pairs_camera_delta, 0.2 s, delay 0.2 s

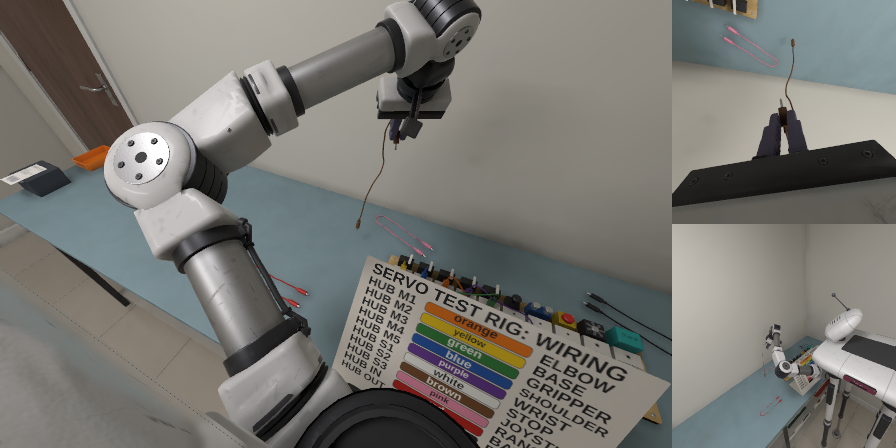R 126 -184 531, -1 26 97, -100 1 -1, 10. Base. Camera 643, 0 -70 -71

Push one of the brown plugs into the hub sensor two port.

position x=+115 y=-2 z=-21 rotation rx=+2.9 ry=+0.8 rz=+1.0 grip=-10 | base forward=+0 left=+0 turn_left=+0.0
